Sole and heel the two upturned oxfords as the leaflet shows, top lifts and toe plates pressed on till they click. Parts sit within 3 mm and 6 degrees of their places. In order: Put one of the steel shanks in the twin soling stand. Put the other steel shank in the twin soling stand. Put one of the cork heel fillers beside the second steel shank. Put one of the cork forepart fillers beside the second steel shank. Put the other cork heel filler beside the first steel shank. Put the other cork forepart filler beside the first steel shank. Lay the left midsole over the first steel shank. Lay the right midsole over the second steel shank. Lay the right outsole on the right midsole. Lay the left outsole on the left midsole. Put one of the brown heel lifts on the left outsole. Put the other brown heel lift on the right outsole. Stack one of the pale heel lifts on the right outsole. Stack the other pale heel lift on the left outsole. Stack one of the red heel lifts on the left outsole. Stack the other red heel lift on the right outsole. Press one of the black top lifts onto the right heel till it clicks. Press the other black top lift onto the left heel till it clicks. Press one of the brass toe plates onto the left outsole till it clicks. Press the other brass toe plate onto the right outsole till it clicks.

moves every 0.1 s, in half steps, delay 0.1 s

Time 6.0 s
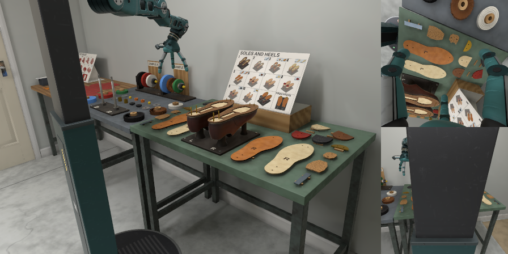C521 R470566662500600500584500555148t500416653i573542653m427542653e459489614

hold
B500500503
B500500512
B500500525
R498500501 B500500538
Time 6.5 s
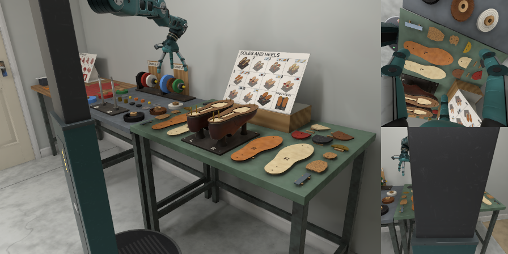C521 R466566664500600500582500558148t500416653i573542653m427542653e456489616

R495500503 B500500549
B500500558
B500500566
R498500499 B500500572
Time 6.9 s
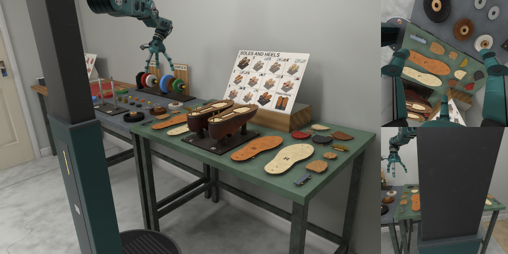C521 R442566672500600500571500570148t500416653i573542653m427542653e440489623

B500500577
B500500579
B500500579
B500500577
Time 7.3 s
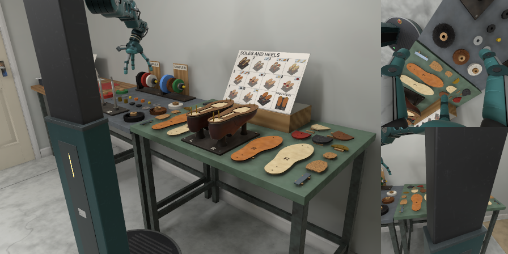C521 R412567676500600500556500583148t500416653i573542653m427542653e423489627

B500500574
B500500568
B500500560
B500500550
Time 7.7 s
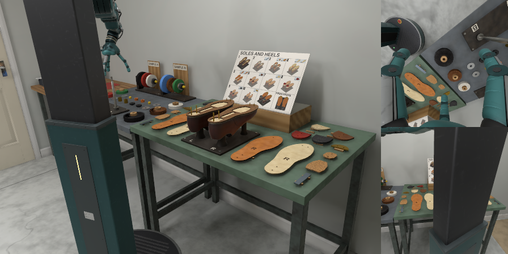C521 R377567673500600500535500594148t500416653i573542653m427542653e396489628

B500500540
R504500501 B500500528
B500500515
R506500500 B498500505
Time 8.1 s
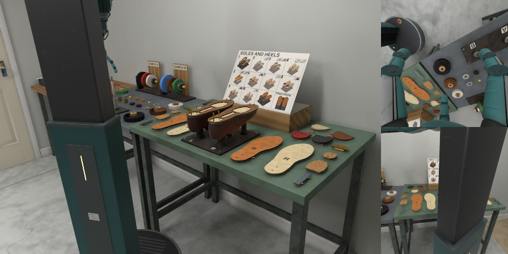C521 R364567670500600500527500596148t500416653i573542653m427542653e387489627

B491500500
B480500499
B469500499
B459500500
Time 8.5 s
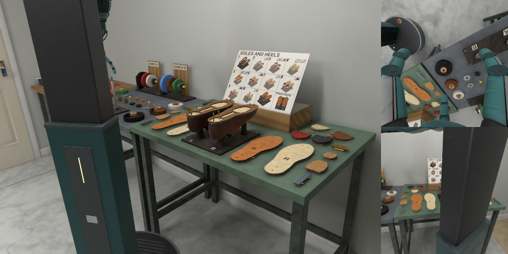C521 R363567664500600500527500596148t500416653i573542653m427542653e386488620

R495494490 B450500500
B442500500
B437500500
B433500500
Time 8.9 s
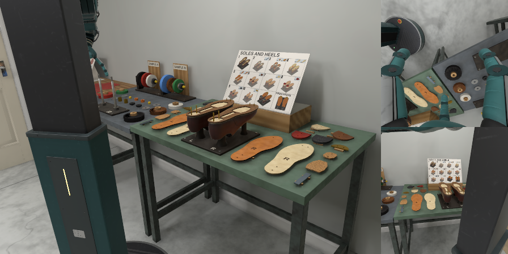C521 R356567640500600500527500596148t500416653i573542653m427542653e379488597

B431500500
B431500500
B434500501
B438500501
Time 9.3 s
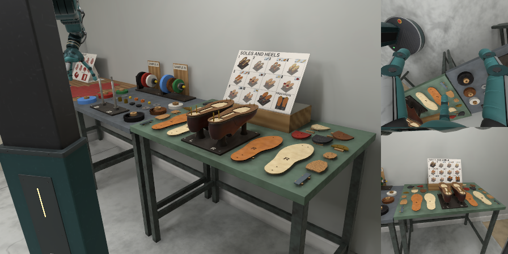C521 R350566615500600500527500596148t500416653i573542653m427542653e373488576

B444500500
B450500500
B459500500
B469500500
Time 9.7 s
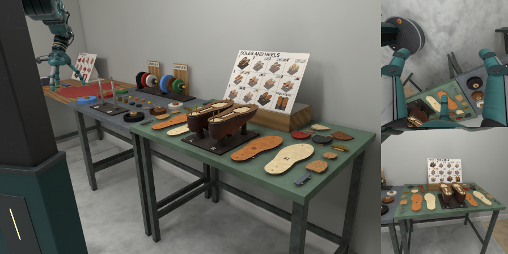C521 R343566591500600500526500596148t500416653i573542653m427542653e366488548

B481500500
B492500500
B498500494
B501500482
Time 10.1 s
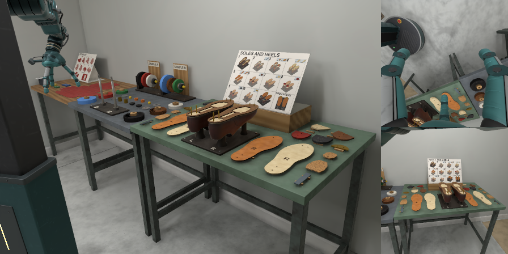C521 R341566586500600501526499596148t500416653i573542653m427542653e364488543

R503502503 B500500466
B500500452
R505496497 B500500442
B500500434
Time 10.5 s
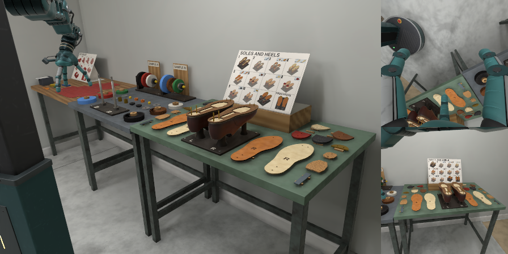C521 R361566591500600500539500592148t500416653i573542653m427542653e378489545

B500500428
B500500424
R502502501 B500500424
B500500427
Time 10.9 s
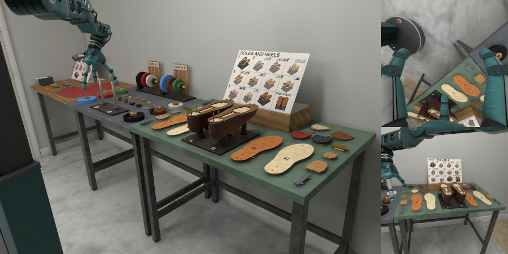C521 R394567593500600500558500582148t500416653i573542653m427542653e400489544

B500500433
B500500441
R496500499 B500500452
B500500465
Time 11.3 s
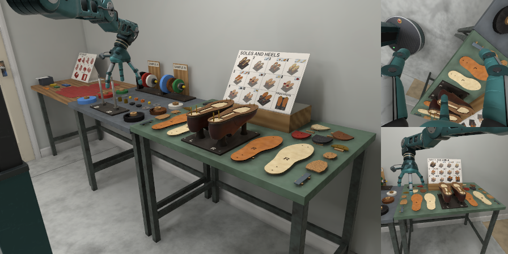C521 R419566588500600500570500571148t500416653i573542653m427542653e415489540

B500500479
R497500503
R495500503
hold
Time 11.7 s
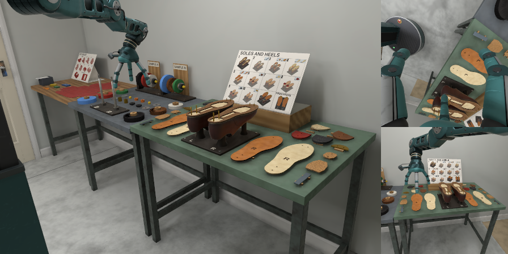C521 R426567587500600500574500567148t500416653i573542653m427542653e422489538

hold
hold
hold
hold
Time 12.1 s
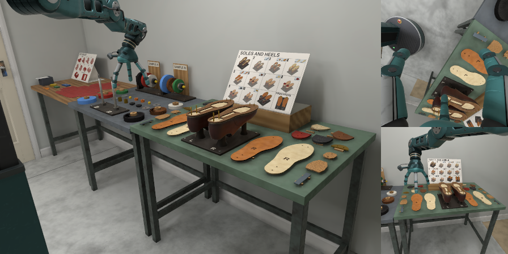C521 R425567587500600500574500567148t500416653i573542653m427542653e421489538

hold
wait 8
R497502503502498501500
R491506510506492500500
R484514518511482499500
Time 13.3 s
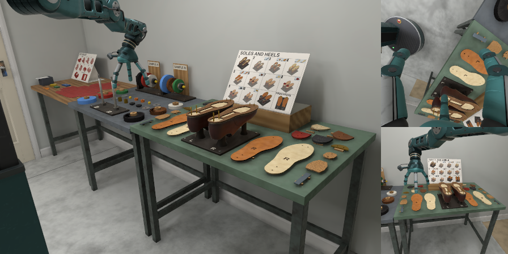C521 R424567588500600502572499569148t500416653i573542653m427542653e421489538

R476518524513474498500
R468524530518466497500
R457526539522458496500
R447532542526450497500
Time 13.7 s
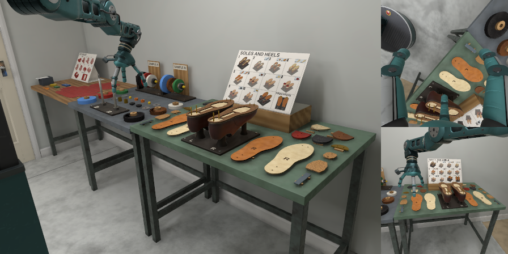C521 R419571593500599512557490581148t500416653i573542653m427542653e417492539

R435534543526440497500e453542496
R425534540528432496500e450546499
R416534535526426496500e447544490
R407532530527418494500
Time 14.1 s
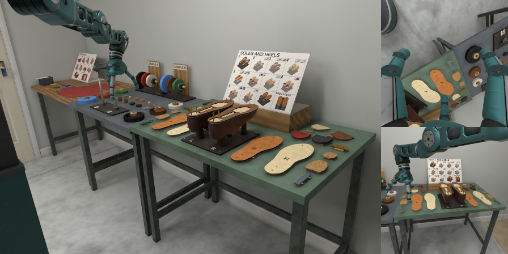C521 R402579603491594532509469595148t500416653i573542653m427542653e404503538

R400536519525412493500
R397534508521408492500
R397534494518406489500
R401534482517404486500
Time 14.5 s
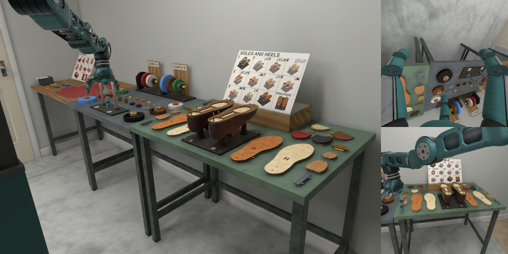C521 R380586606474590534447457573148t500416653i573542653m427542653e392513534

R408536472514404483500
R417534464508404480500
R427530457505408476500
R439528454504412474500
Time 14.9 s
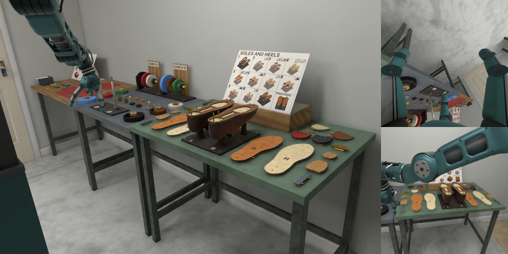C521 R364592599467592521411463525148t500416653i573542653m427542653e383521529

R451526454502418473500
R463522457500424473500
R472518460500432473500
R480514464500440473500
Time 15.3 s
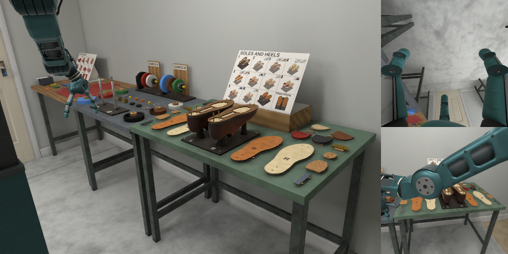C521 R354598589481598505408484464148t500416653i573542653m427542653e373532519

R487510469499448475500
R491506476498458479500
R495504482499468483500
R498502487500478487500
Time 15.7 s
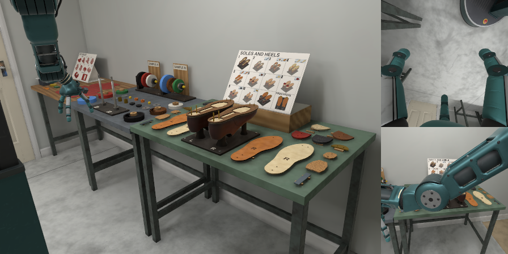C521 R352600584495600500421496438148t500416653i573542653m427542653e370535514

R498500493500486494500
R499500498501494498500
hold
hold
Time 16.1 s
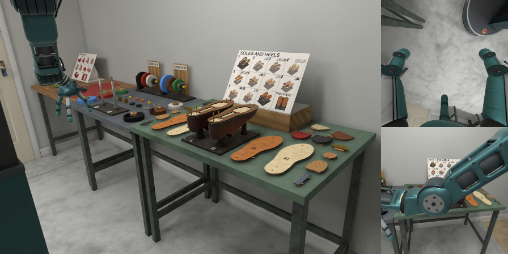C521 R352600582500600500427500432148t500416653i573542653m427542653e370538512

hold
R500508500t500504500i496498500m504498500
R502520501t500510500i492495500m508495500
R502538501t500512500i490494500m510494500
R501548502t500510500i491495500m509495500
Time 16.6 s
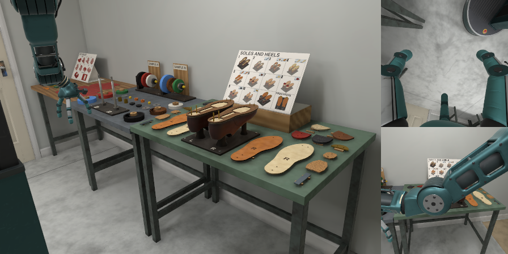C521 R352603582500600500427500432138t500423653i567539653m433539653e369537512

R500542500t500507500i491495500m509495500
R500528500500500500500t500505500i491495500m509495500
R500514500t500505500i491495500m509495500
R500504500t500506500i491495500m509495500
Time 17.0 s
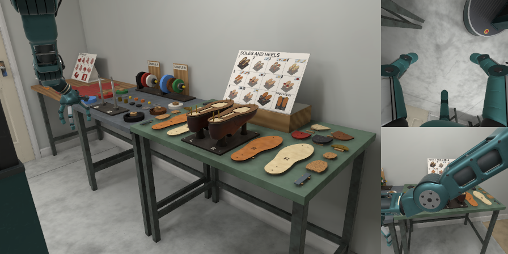C521 R352611582500600500427500432112t500433653i555532653m445531653e368534514

Rt500507500i490494500m510494500
Rt500508500i490494500m510494500
Rt500508500i490494500m510494500
R500508500t500508500i490494496m510494496e498504501
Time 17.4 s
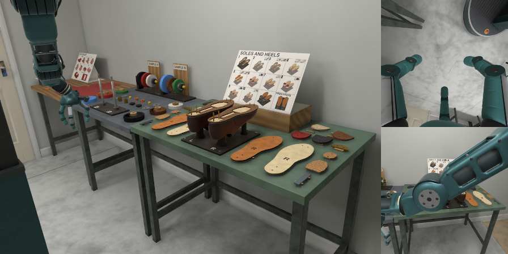C521 R352611582500600500427500432089t500442653i543525653m457525653e368534514

R500522500t500508500i490494491m510494491e498518501
R500538500t500508499i490494487m510494487e497530503
R500550500t500510497i490494487m510494487e496532505
R500548500t500512492i496498493m504498493e496532505
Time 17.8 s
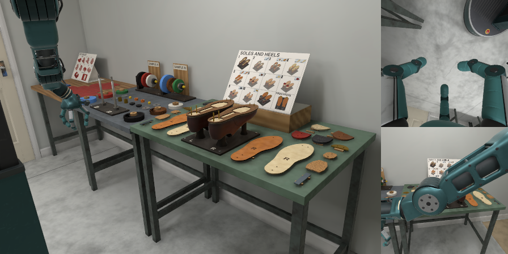C521 R352618582500600500427500432061t500453652i530517640m470517640e368539515

R500540500t500511490i497498496m503498496e498536501
R500532500t500513487i498499499m502499499e501542498
R500522500t500511493i498499499m502499499e502546494
Rt500511497i487492493m513492493e501528496
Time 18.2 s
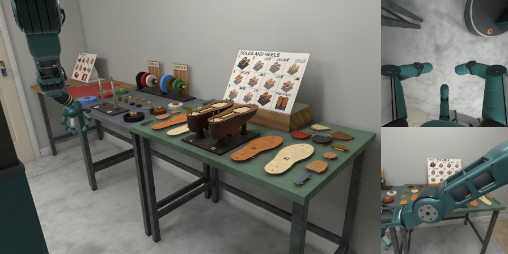C521 R352626582500600500427500432045t500469639i526515637m474515637e368547515

Rt500497501i499499500m501499500
Rt500498498
Rt500498497
hold
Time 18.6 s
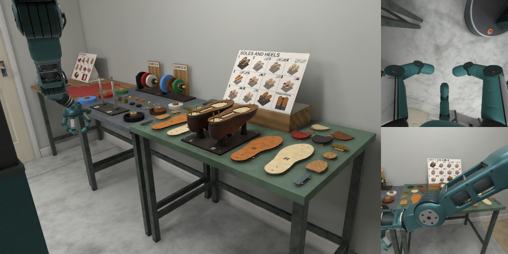C521 R352626582500600500427500432041t500469637i524514636m476514636e368548514

B502500500
B510500500
B520500500
B532500500
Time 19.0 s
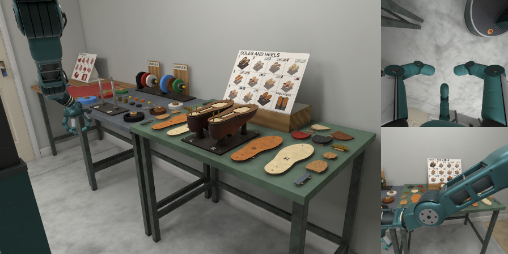C521 R354625584500600500427500432042t500470636i525514637m475514637e371548517

B541500499
B550500499
B557500499
B563500499
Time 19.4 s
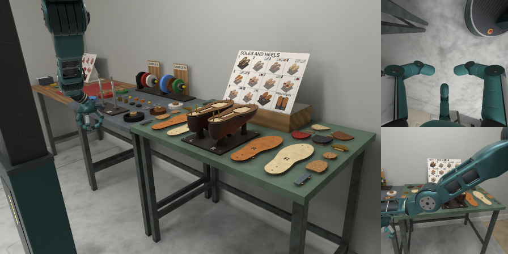C521 R370626599500600500427500432042t500470636i525514637m475514637e386548531

B567500499
B569500499
R502500501 B569500500
B567500500
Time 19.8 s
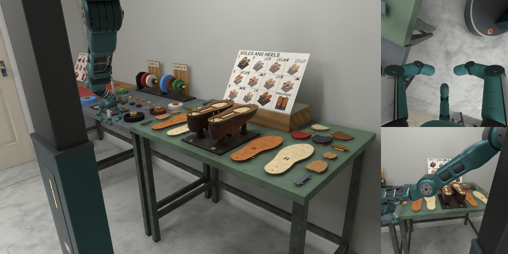C521 R389626616500600500427500432042t500470636i525514637m475514637e402548545

B564500500
B559500499
B552500499
B544500499
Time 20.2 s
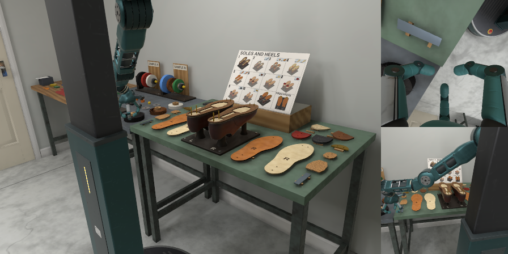C521 R411626635500600500427500432042t500470636i525514637m475514637e427549567

B535500500
B525500500
B514500500
hold
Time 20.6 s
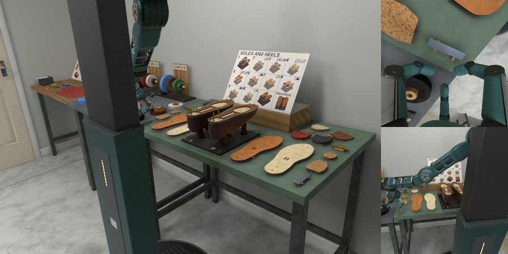C521 R420626643500600500427499432042t500470636i525514637m475514637e435549575

hold
hold
hold
hold
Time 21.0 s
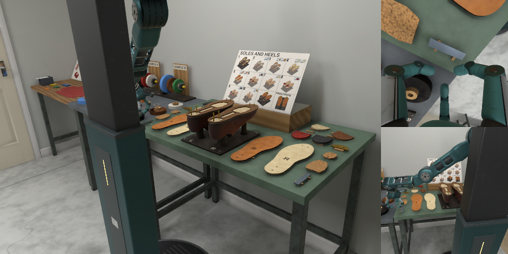C521 R419625642500600500427500432042t500470636i525514637m475514637e435549575

hold
hold
hold
R511500499500498500500t500503500i498499500m502499500
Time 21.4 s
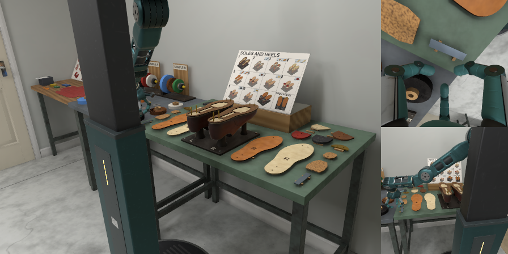C521 R419626643500600500427500432042t500470636i525514637m475514637e435549575

R527500502t500504499i495497498m505497498
R551500503500494500500t500502501i498499500m502499500
R566504504500492500500t500504498i495497497m505497497
R556518501500494500500t500500501i501501501m499501501
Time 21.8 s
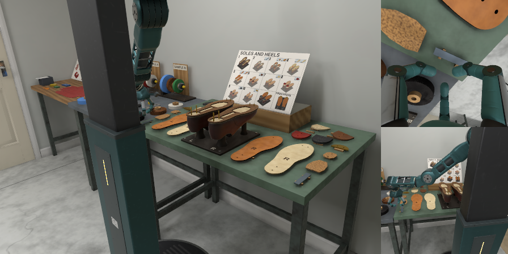C521 R427626643500600500429500430035t500473636i522513636m478513636e439552573

R535530500500496500500
R516538501
R506540502
R499532502
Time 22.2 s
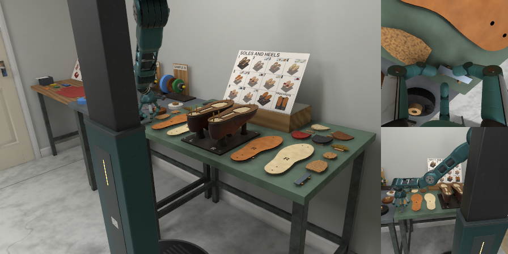C521 R433633643500600500431500428036t500474637i523513637m477513637e444554572

R498522499
hold
R500502500
R500500500
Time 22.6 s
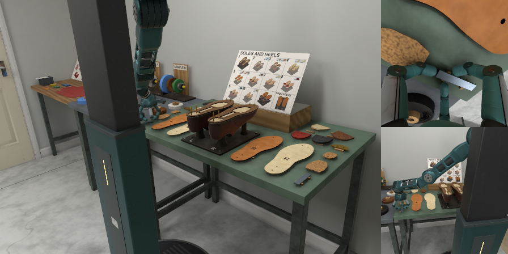C521 R433636643500600500431500428036t500474637i523513637m477513637e443553574

hold
hold
hold
R502498501
hold
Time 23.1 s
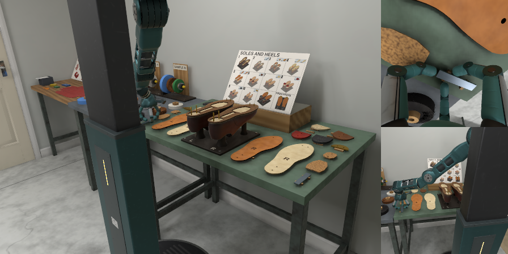C521 R433636643500600500430500428036t500474637i523513637m477513637e443553574

hold
hold
Rt500505500i496497500m504497500
hold
Rt500505500i495497500m505497500
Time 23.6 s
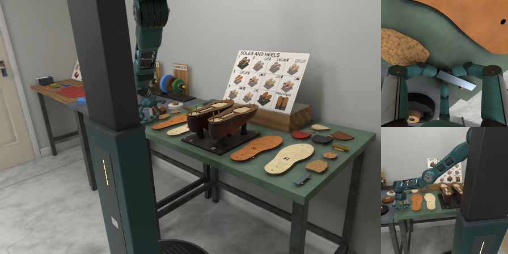C521 R433636644500600500430500428030t500477637i520512637m479512637e443553574

Rt500504500i495497500m501500500
Ri495497500
Rt500503500i500500499m500500499
R500500500t500504500i500500499
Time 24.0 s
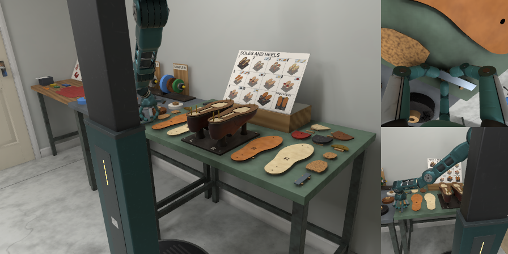C521 R433636643500600500430500428026t500481637i517510638m479512637e443553574

Rt500504500
Rt500504500
Rt500504500
Rt500504500
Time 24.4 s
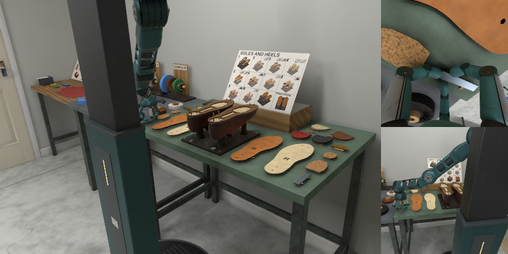C521 R433636643500600500430500428023t500486637i518510637m480512637e443553574

Rt500504500
Rt500504500
Rt500504500
Rt500504500
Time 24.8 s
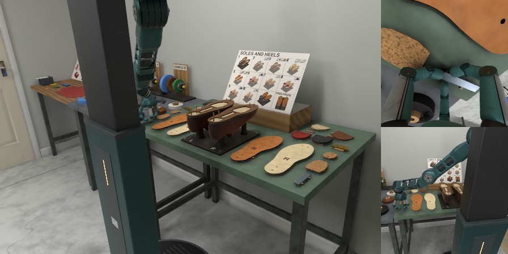C521 R433636643500600500430500428019t500491637i518510637m480512637e443553574

Rt500505500
Rt500500499i497499499m503499499
Rt500501497i495497497m505497497
hold
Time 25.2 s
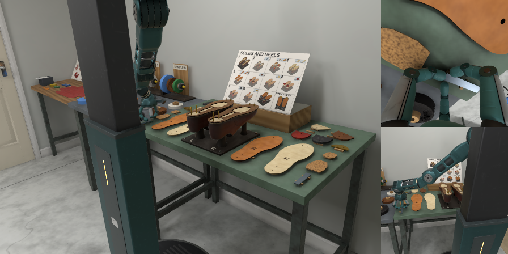C521 R433636643500600500430500428017t500494636i518510637m480512637e443553574

Rt500501499
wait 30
R502496501
R502490501
R502480501t500501500i496498498m504498498
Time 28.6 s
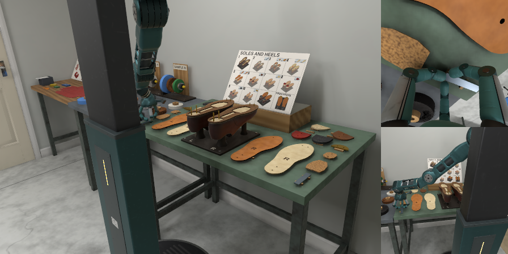C521 R433635644500600500430500428011t500494635i514508634m483510634e443554573

R500468500m502499500
R500460500t500500502i501500503m499500503
R498464499t500501502i498499503m502499503
R499478498i498499502
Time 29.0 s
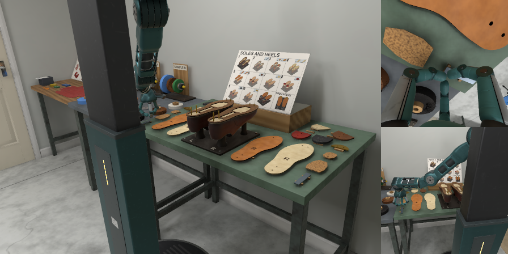C521 R434628644500600500430500428009t500495636i513508636m484509636e444556571

R498490499i496498500m504498500
Ri495497500m505497500
Rm505497500
Ri495497500m505497500
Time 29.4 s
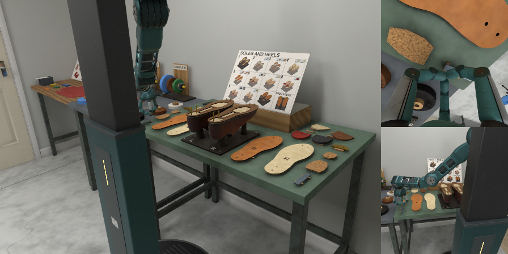C521 R433627644500600500430500428002t500496637i510506637m489506637e444557570

Rt500491499i502501499m499501499
Rt500485501i508504499m493504499
Rt500481501i513507499m488507500
Rt500485500i512507500m488507500
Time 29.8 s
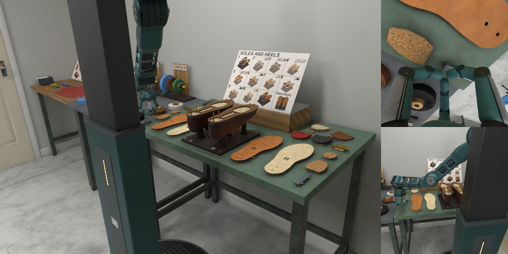C521 R433627644500600500430500428019t500482638i515509637m485509636e444557570

hold
hold
Ri502501500
hold
hold
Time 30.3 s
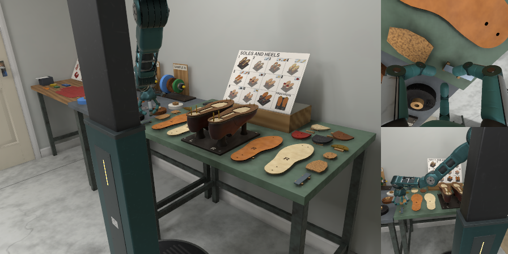C521 R433627644500600500430500428037t500473637i523513637m477513636e444557570

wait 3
R494508492502498501500
R488518486
R486532483501498498500
R487542488501498498500
